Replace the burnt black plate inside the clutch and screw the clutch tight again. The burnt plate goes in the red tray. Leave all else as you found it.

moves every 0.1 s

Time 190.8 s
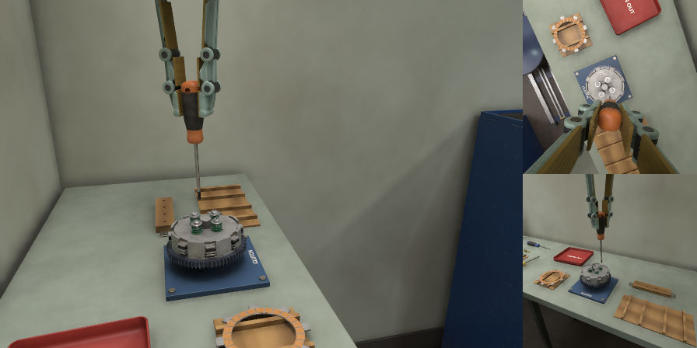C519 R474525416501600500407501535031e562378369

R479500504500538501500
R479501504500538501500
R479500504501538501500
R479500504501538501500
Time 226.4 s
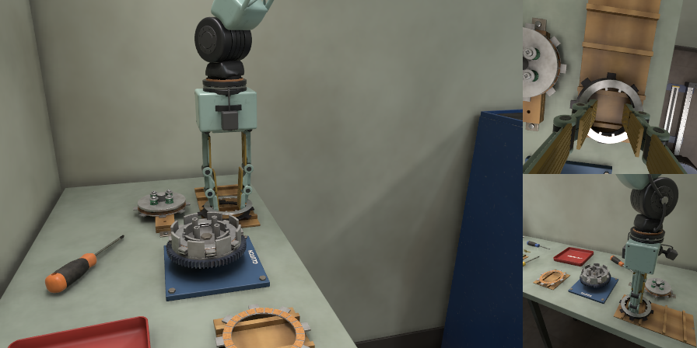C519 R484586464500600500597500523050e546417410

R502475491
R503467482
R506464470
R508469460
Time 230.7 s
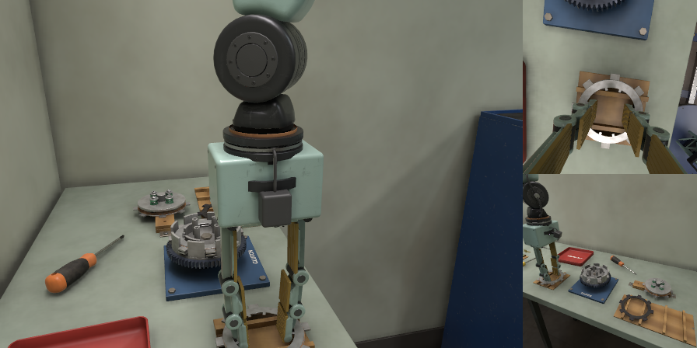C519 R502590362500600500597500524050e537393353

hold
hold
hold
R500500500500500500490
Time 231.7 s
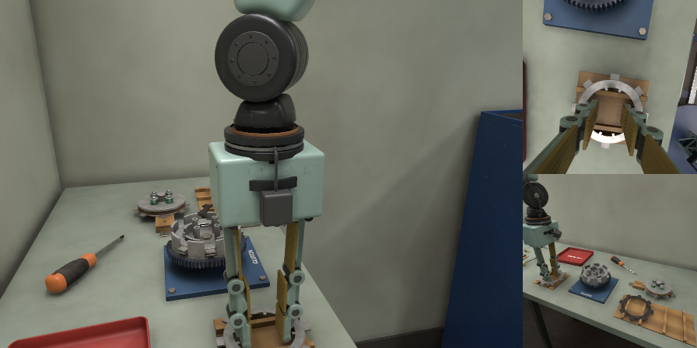C519 R503590362500600500597500524039e537393353

R500495500
R500491500
R500488500
R500490500
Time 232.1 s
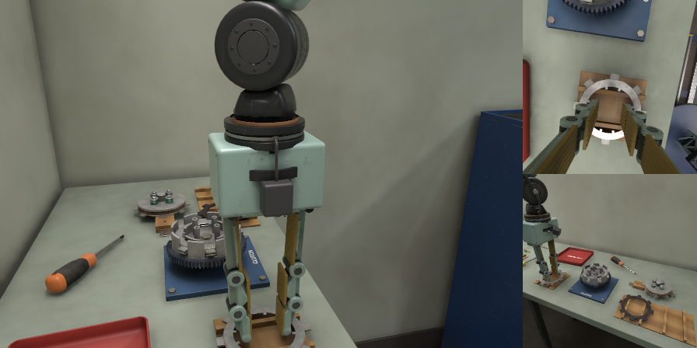C519 R503586362500600500597500524039e540390352

R500493500500500500540
R500497500500500500540
R500499499500500500540
R500500500500500500540
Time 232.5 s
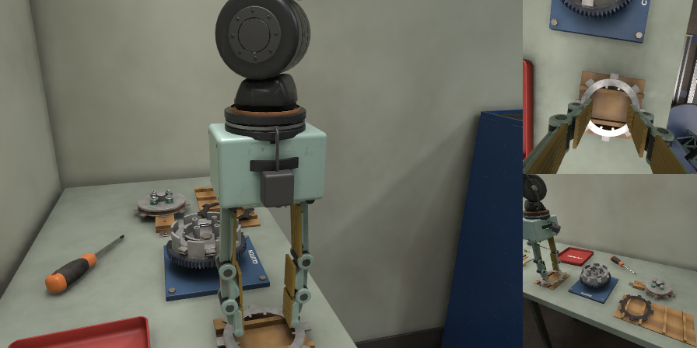C519 R503584362500600500597500524067e541389351

R500501500500500500540
R500500500500500500540
R500500500500500500540
R500500500500500500529
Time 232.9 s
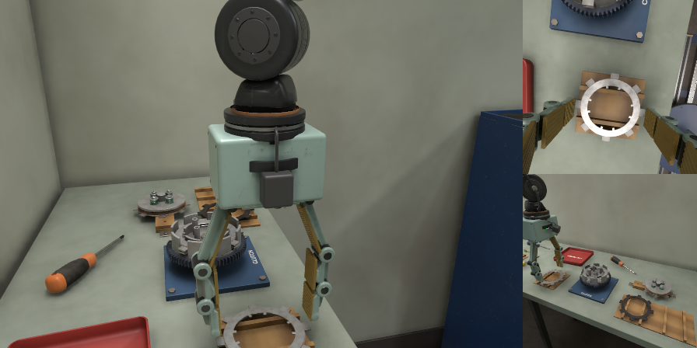C519 R503585362500600500597500524124e541389351

hold
hold
hold
R500503500
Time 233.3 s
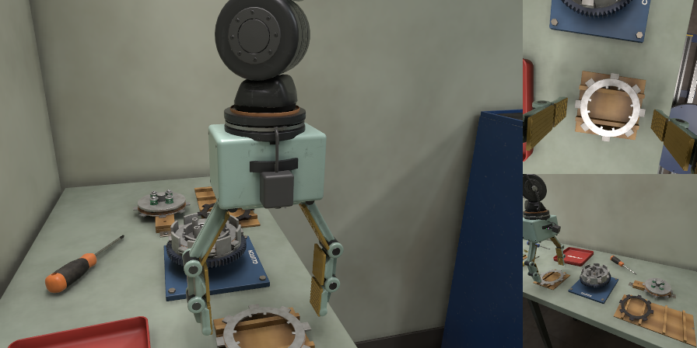C519 R502585362500600500597500524139e541389351

R500506500
R500511500
R500514500
R499513500
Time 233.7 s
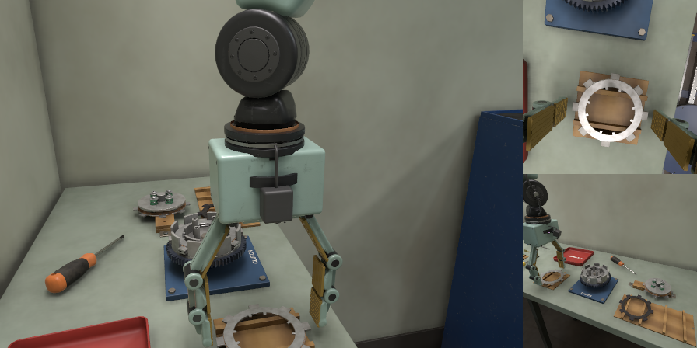C519 R502590362500600500597500524139e538392352

R500509500
R500504500
hold
hold
hold
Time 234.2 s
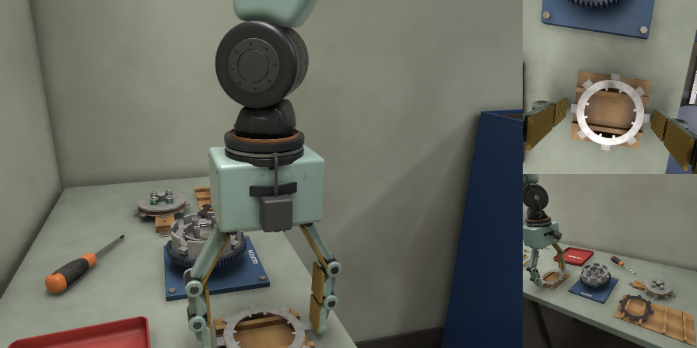C519 R502591362500600500597500524139e536394353

R500500500500501500482
hold
hold
hold
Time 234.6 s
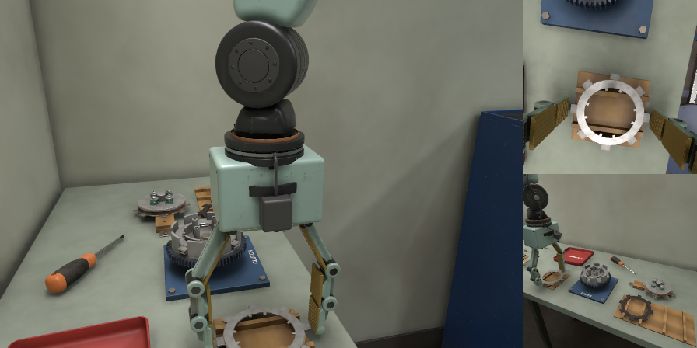C519 R502591362500600500597500523129e536394353

hold
hold
R500499500
R500496500
R500491500500500500490
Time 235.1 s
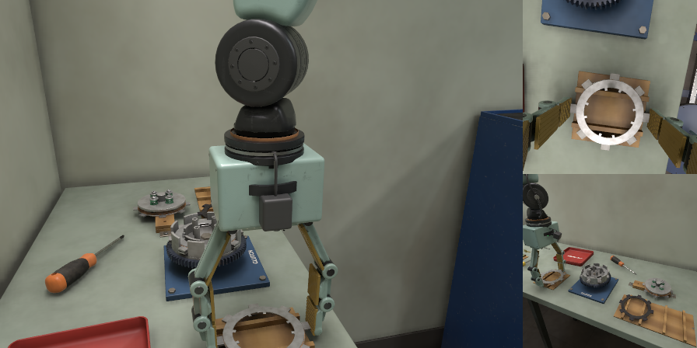C519 R502591362500600500597500523127e537393353

R500486501
R498480504
R496475508
R493471514
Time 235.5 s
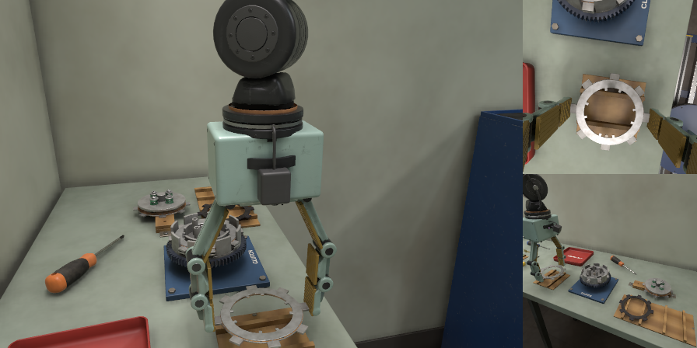C519 R502583364499600500597500523127e543388352

R490470519
R487473524
R486479529
R483485533
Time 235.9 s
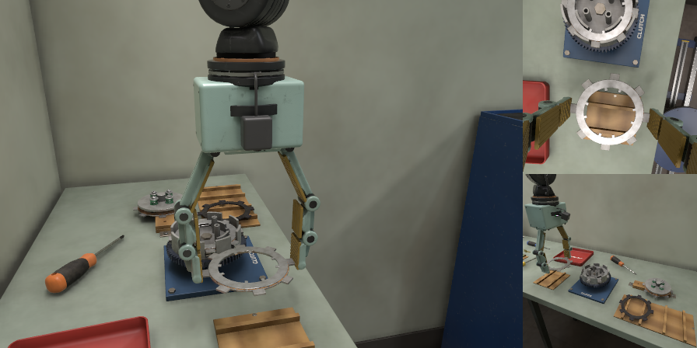C519 R497571374500600500597500523127e550383356

R482490535
R482495535
R482499536
R482500536
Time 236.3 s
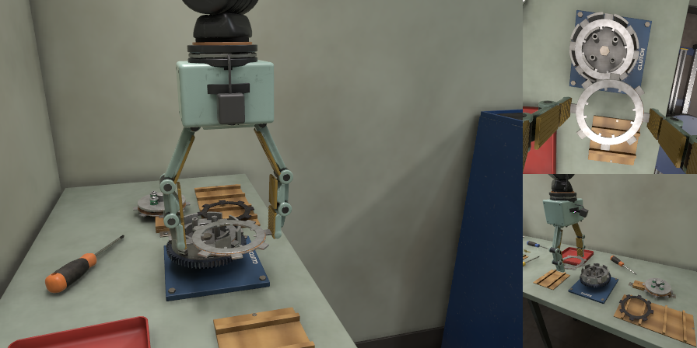C519 R489568389501600499597500523127e549386364

R482501535
R483500533
R484501530
R487500525
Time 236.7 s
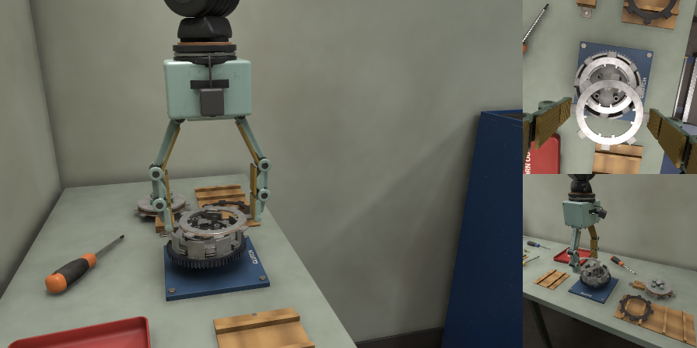C519 R482568403501600499597500523127e547391372

R490500520
R493500513
R495500508
R498499505
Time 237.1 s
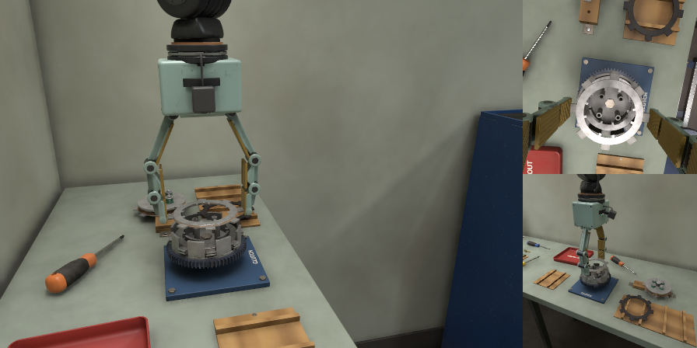C519 R478568410500600500597500523127e546393375

hold
hold
hold
R500503500
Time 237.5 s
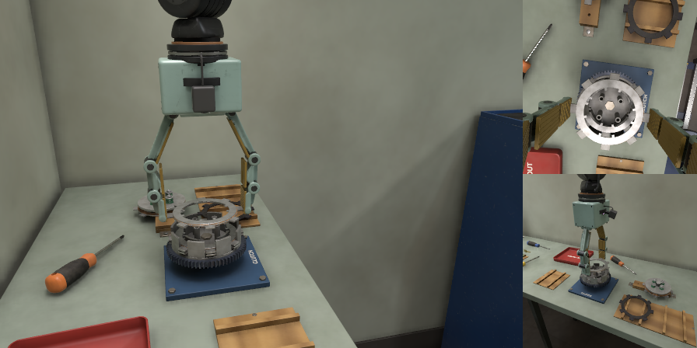C519 R478568411500600500597500523127e546393375

R500507500
R500511500
R501513500500501500500
R500512500
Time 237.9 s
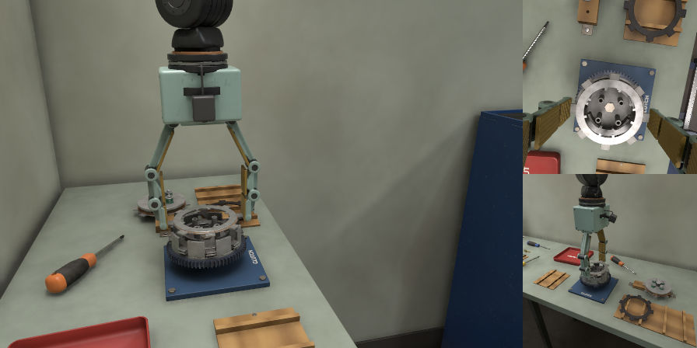C519 R478572411500600500597500522127e544396376

R500510500
R500507499
R500506500
R500505500
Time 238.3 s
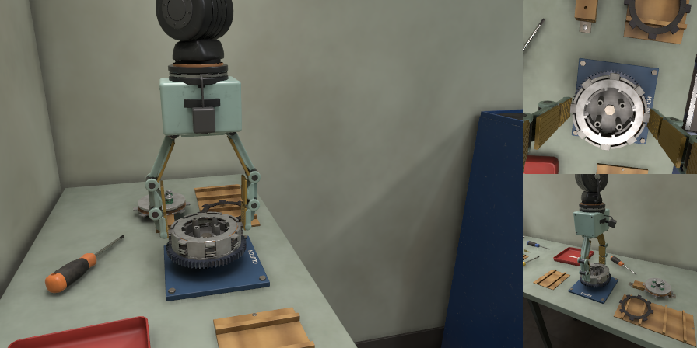C519 R478576410500600500598500522127e542398377

R500504500
R500503500
R500503500
hold
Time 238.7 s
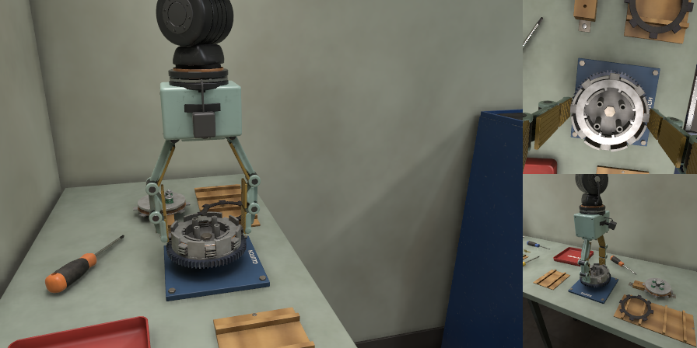C519 R478578411500600500598500522127e541399378

hold
hold
hold
R500500500500500500511
hold
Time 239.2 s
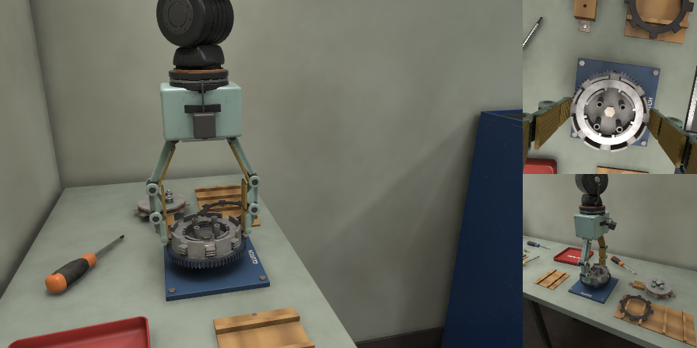C519 R478578411500600500598500522130e541399378

hold
hold
hold
hold
R500494500
